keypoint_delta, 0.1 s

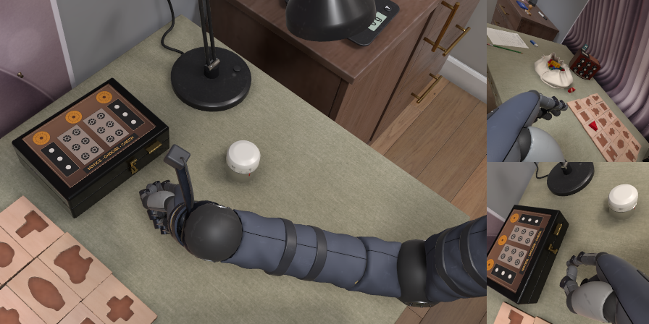R -99 799 420, -82 56 10, 43 51 75, 0, tips 33 78 95, 29 110 121, 6 40 64, -10 37 59, -22 37 54. L 72 678 -95, -38 36 85, 89 -11 44, 96, tips 15 12 123, 21 -106 124, 4 -106 125, -13 -107 122, -28 -104 102. Camera 918, 8 84 54, 100 -9 0

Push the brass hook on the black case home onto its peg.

R509487490500500500500500500i500499500m500500500r500500500l500500501 L500500500
